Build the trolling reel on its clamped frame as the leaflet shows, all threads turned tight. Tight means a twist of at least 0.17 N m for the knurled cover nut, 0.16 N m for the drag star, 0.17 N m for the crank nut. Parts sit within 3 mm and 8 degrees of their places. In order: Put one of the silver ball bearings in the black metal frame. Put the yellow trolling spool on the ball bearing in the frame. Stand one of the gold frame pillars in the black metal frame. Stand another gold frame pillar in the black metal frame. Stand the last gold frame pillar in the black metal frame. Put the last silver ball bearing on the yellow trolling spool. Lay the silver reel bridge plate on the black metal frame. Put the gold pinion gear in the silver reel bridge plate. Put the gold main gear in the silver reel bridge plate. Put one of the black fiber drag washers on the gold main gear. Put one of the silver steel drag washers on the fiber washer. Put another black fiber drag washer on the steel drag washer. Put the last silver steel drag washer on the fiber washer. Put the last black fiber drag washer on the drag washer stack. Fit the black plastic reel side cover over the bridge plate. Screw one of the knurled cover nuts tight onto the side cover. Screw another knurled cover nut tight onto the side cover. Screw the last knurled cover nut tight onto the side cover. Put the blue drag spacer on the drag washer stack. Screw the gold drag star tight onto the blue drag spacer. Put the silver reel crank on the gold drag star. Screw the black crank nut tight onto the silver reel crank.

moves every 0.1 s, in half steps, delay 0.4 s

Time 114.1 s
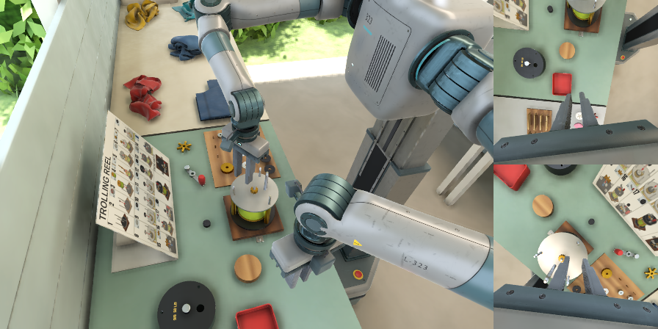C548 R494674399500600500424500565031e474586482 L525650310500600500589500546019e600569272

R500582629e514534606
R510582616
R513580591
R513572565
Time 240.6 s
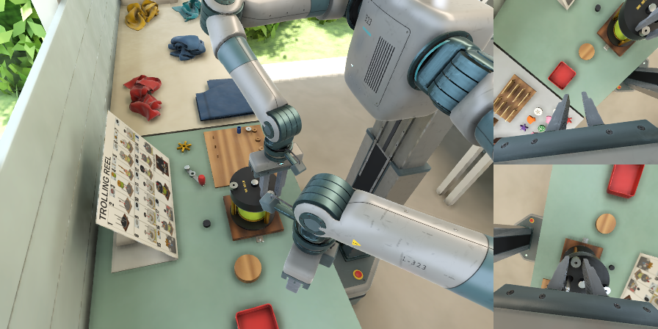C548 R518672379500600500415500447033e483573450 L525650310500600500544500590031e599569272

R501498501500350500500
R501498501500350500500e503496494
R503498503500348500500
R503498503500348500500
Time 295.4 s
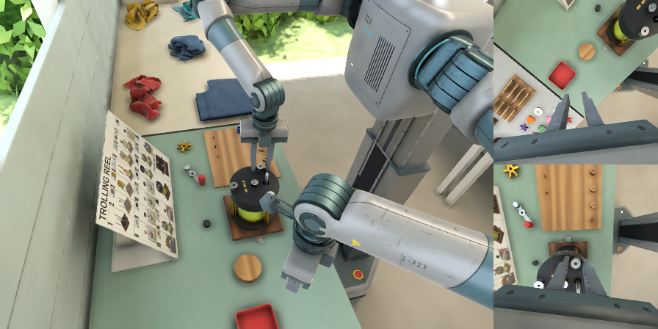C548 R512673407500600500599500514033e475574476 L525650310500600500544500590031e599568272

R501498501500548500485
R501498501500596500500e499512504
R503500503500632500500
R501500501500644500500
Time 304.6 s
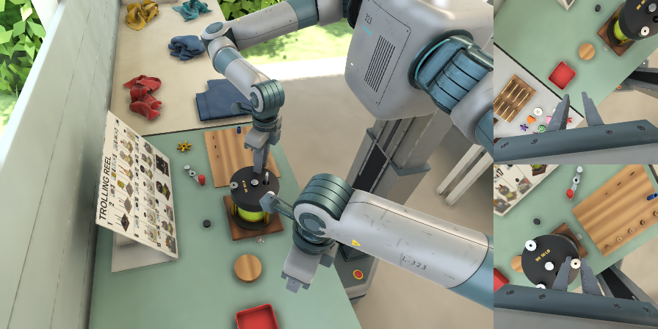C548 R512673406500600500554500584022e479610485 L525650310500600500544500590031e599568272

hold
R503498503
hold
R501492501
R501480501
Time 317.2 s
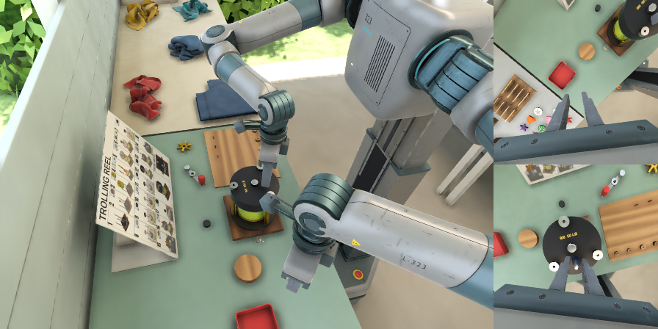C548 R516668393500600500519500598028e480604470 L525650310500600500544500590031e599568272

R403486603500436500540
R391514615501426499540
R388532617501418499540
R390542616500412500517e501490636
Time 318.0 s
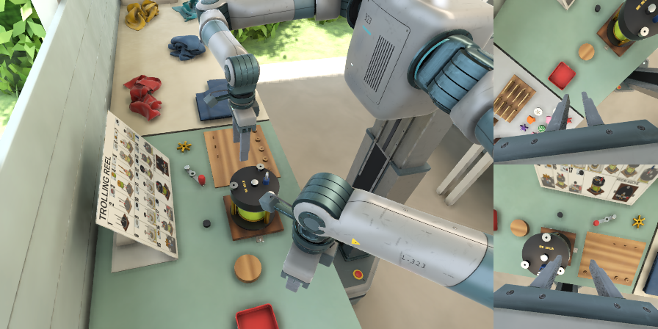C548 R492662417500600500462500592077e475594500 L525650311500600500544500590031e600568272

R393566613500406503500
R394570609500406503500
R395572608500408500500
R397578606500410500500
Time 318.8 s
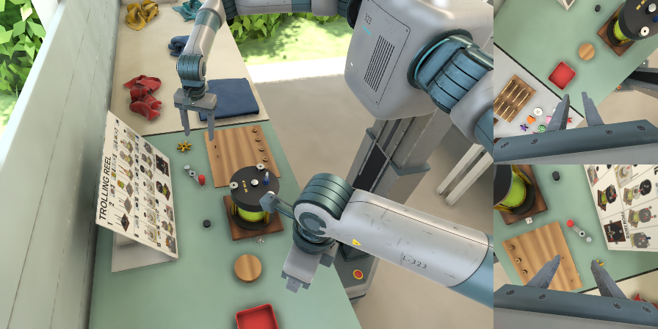C548 R456683452501600500401501514077e481596531 L525650310500600500544500590031e600568272

R460580545500454503500
R478562524500470503500
R491544511501482501500
R499524504
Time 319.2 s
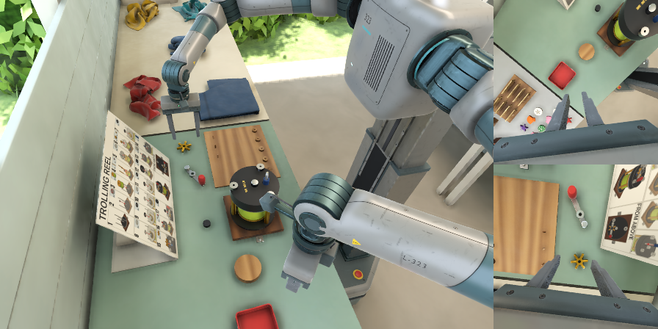C548 R442698466501600500404501472077e484601535 L525650311500600500544500590031e600568272

hold
R501504501499498501500
hold
R501498501
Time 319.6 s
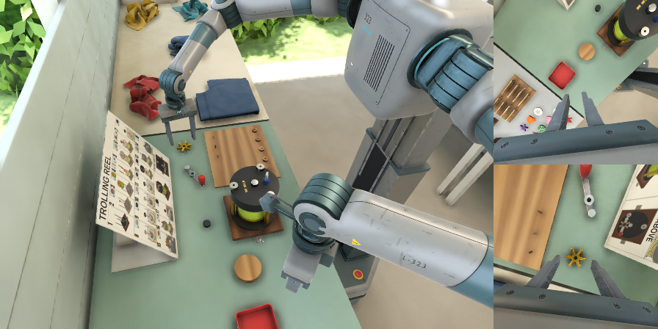C548 R439707469500600500409501459077e484604533 L525650311500600500544500590031e600568272

hold
R503500500
R503506500
R504514501
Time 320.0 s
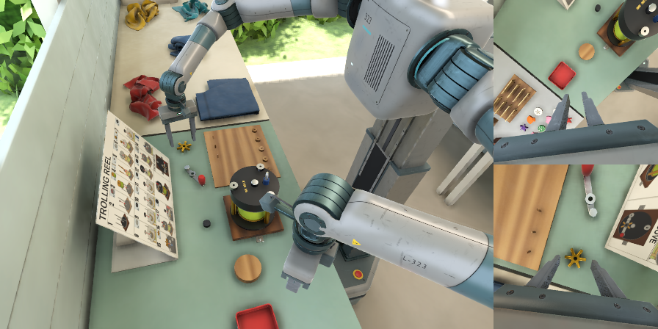C548 R439707469500600500409500459077e484605533 L525650311500600500544500590031e600568272

R503524503
R503530503
R501530501
R501526501
R503518500
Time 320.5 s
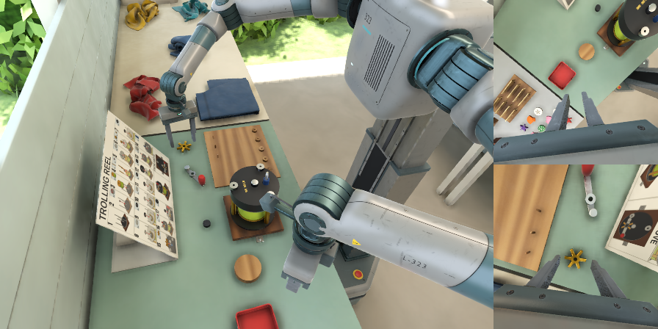C548 R439709469500600500409500459077e485606532 L525650311500600500544500590031e600568272

R501510501500500500460
R501502501500500500460
R501500501500500500460
R503500503500500500490
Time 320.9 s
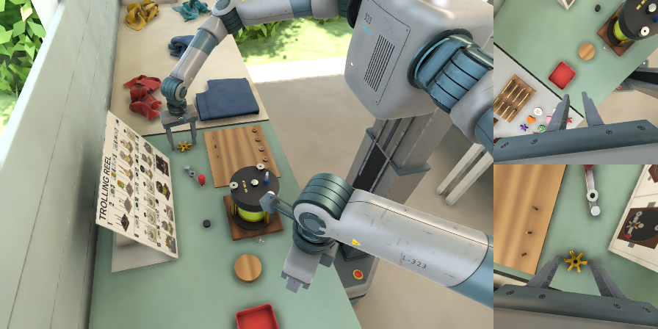C548 R439714469500600500409500459077e485609531 L525650311500600500544500590031e600568272

R503500503500500500490
R503500503500500500490
hold
hold
hold
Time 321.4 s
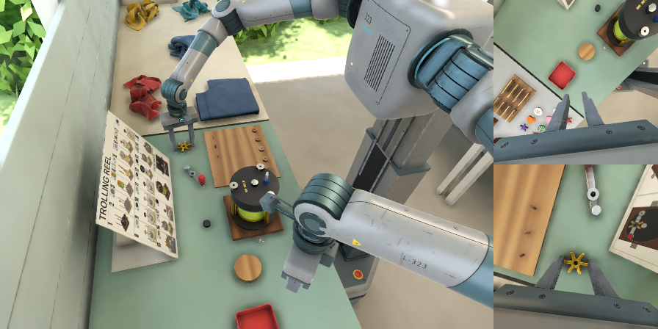C548 R439715469500600500409500459059e485609531 L525650310500600500544500590031e600568272

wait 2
R501484501500498500500
R504468499500492500500
R510442490500478500500
R523422480500460500500
R544406460500438500500
R563396441500420500500
R583394422500404500500
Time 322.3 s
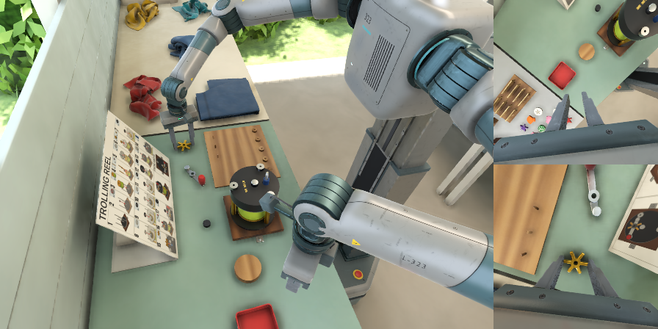C548 R440709468500600500412500452059e485607532 L525650311500600500544500590031e600568272

R594394411500394500500
R603400402501384499500e471440450
R606406399501378499500
R610412395501374499500
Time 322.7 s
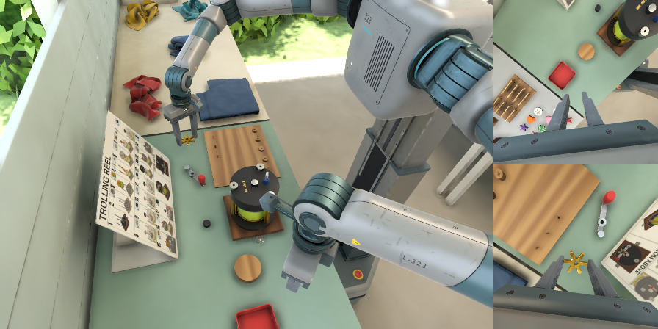C548 R448695460499600500436499423059e483598533 L525650311500600500544500590031e600568272

R612418394501372499500
R613422392501372499500
R614426391500372497500
R614430391500374497500
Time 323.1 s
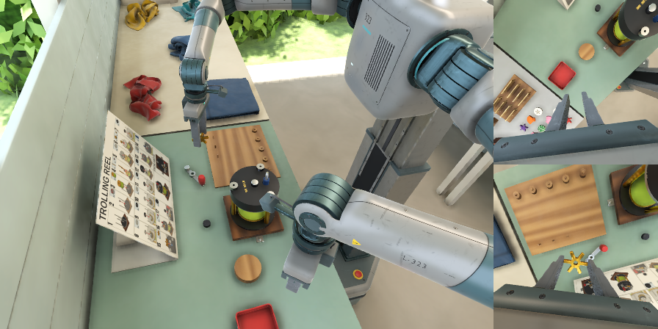C548 R465679444499600500498500400059e478589525 L525650310500600500544500590031e600568272

R617434388499376499500e486456374
R617438388500378500500
R620444388500382500500
R616454393500394500500
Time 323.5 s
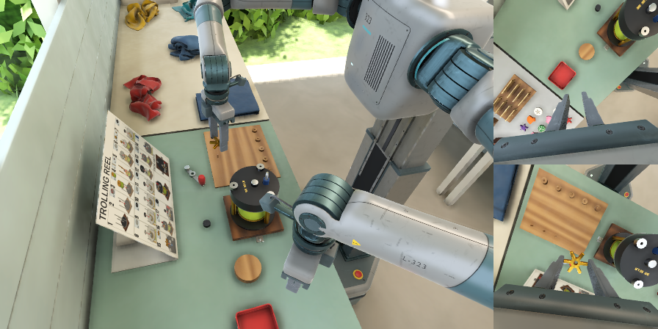C548 R483667425500600500565500424059e474582508 L525650310500600500544500590031e600568272

R607468401499406499500
R592486416499424499500
R570502434499440499500
R546516458500460500500
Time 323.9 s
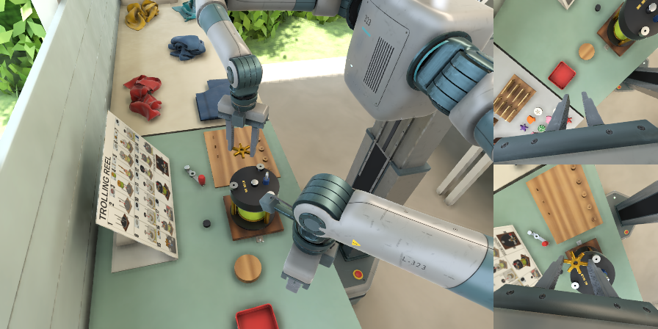C548 R502658407499600500598501480059e474575485 L525650310500600500544500590031e600569272

R524522479500474500500
R511516494
hold
hold
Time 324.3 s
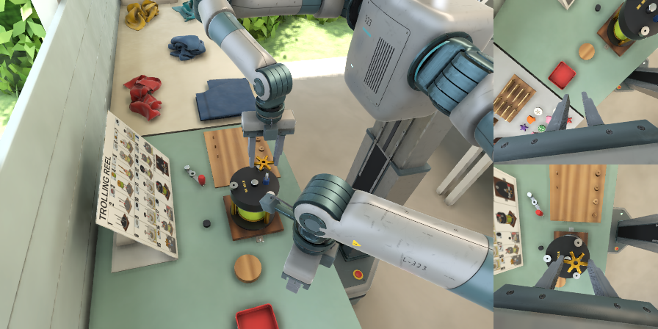C548 R514657394500600500598500518059e476575469 L525650310500600500544500590031e599569272

hold
hold
hold
hold
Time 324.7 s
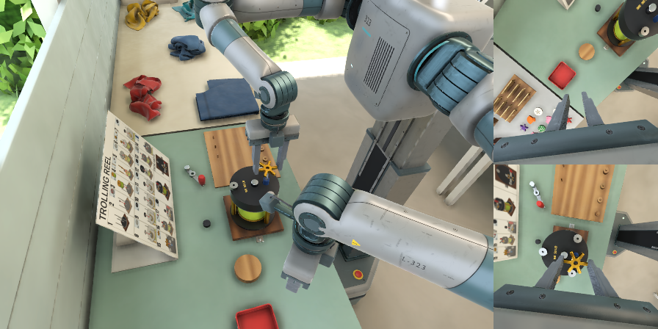C548 R516660393500600500597500524059e477577467 L525650311500600500544500590031e599569272

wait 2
R501500504
R503504503
R501508501
R501508501
R501508501
R503508503
R503508503
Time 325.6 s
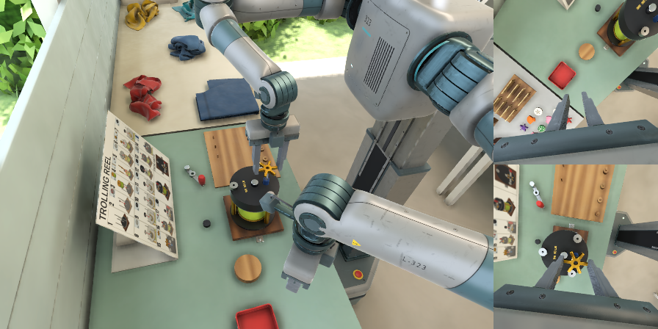C548 R516660393500600500597500524059e477577467 L525650310500600500544500590031e600569272

R503508503
R501508501
R501510501
R500512503
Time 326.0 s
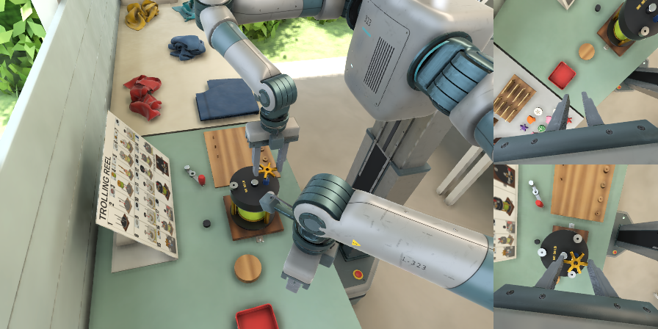C548 R516662393500600501597500524059e477578467 L525650310500600500544500590031e600569272

R501512504
R503512503
R503512503
R501514501
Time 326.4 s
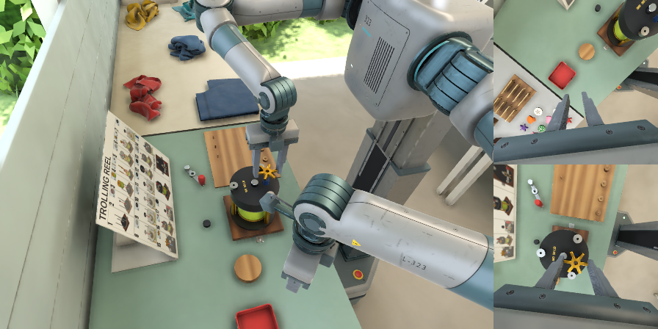C548 R516664393500600501597500524059e477580467 L525650310500600500544500590031e600569272

R500512503
R500512503
R501510504
R501508504
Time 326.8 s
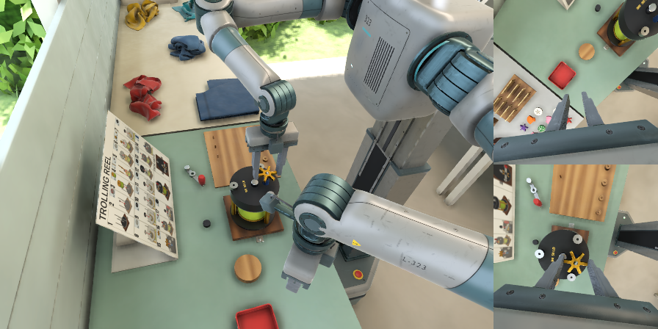C548 R516666393500600500597500524059e477581467 L525650310500600500544500590031e600569272

R501498501
R500498503
hold
hold
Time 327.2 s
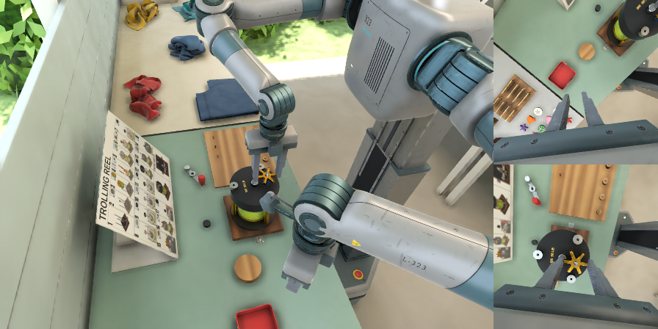C548 R516668393500600500597500524059e477582467 L525650310500600500544500590031e600569272

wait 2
R500498503499508501500
R500498503499548501500
R501498504499594501500
R500498503499628501500
R500498503499644501500
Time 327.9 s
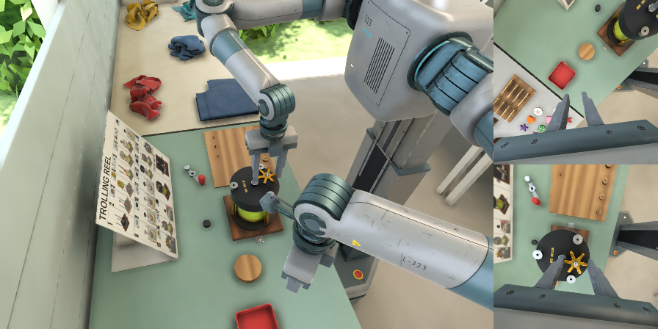C548 R516668393500600500597500523059e477582467 L525650310500600500544500590031e599569272

R500498503500648500500
R500498503500650500500
R500498503500652500500
R500500503500652500500
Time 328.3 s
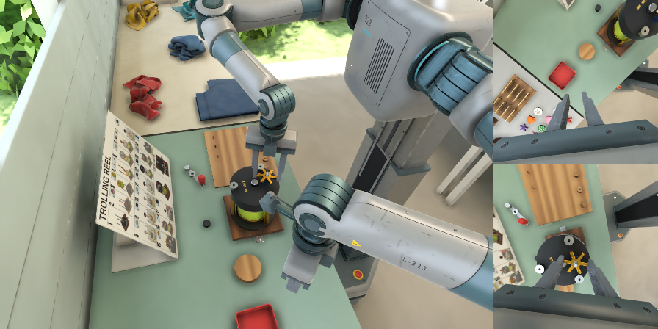C548 R516668393500600500593500464059e477585467 L525650310500600500544500590031e600569272

R500500503500652500500
R500500503500652500500
R500500503500652500500
R500500503500652500500
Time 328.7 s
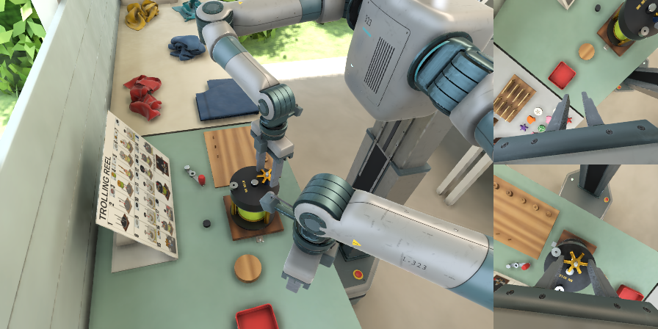C548 R516668393500600500534500406059e477590468 L525650310500600500544500590031e599569272

R500500503500650500500
R500500503500650500500
R500500503500652500500
R500500503500652500500
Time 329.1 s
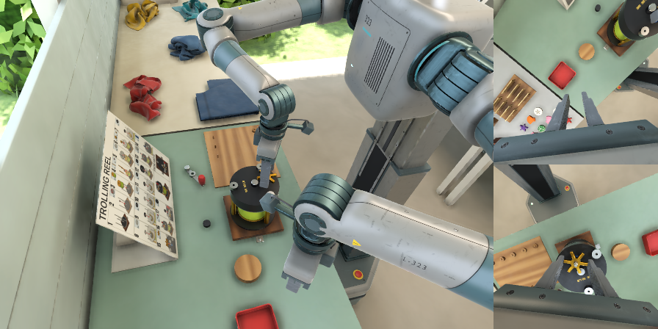C548 R516668393500600500452500412059e478595469 L525650310500600500544500590031e599569272

R500500503500652500500
R500500503500652500500
R500500503500652500500
R500500503500652500500
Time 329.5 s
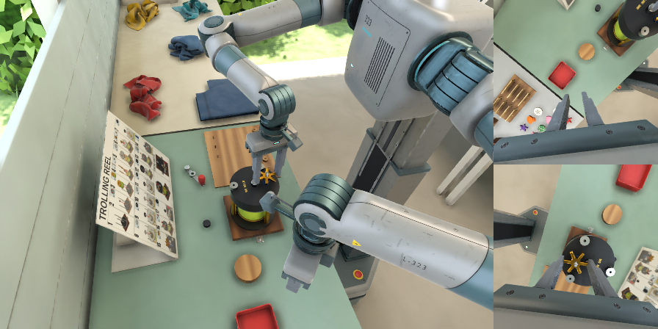C548 R516668393500600500402500479059e479600470 L525650310500600500544500590031e599569272

R500500503500650500500
R500500503500650500500
R501500504500652500500
R501500504499654501500
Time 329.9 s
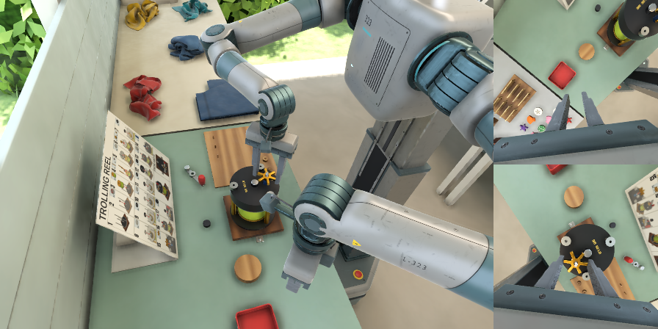C548 R516668393500600500427500568059e481607470 L525650310500600500544500590031e599569272

R501500504499646501500
R501500504500568500500
R501500504500472500510
R500500503500396500500
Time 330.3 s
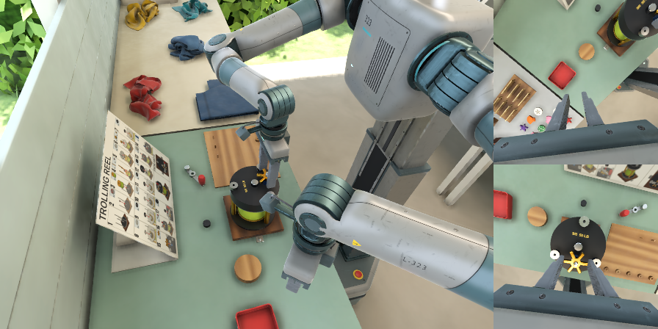C548 R516668393500600500492500600059e483614470 L525650310500600500544500590031e599569272

R500498503500362500500
R501496501500352500500
R504496501500350500500
R504496501499348499500
